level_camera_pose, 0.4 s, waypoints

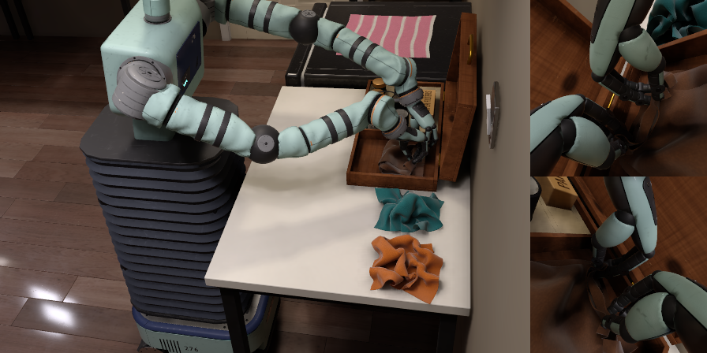R 274 1048 1333, 0 100 0, 99 0 11, 0, tips 17 37 103, 19 49 106, 3 43 104. L 310 1049 1392, 0 100 0, -64 0 77, 0, tips 9 -41 100, 19 -46 104, 2 -49 106. Base. Camera 1087, -6 62 78, 100 10 0
R569762583500600500599500511000t500500500i500500500m500500500 L578762598500600500436500577000t500500500i500500500m500500500 B500500500

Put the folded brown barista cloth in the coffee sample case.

R569763583500600500599500511001t500526485i497477489m501494497 L578763598500600500436500577000t507482490i498517491m503510495
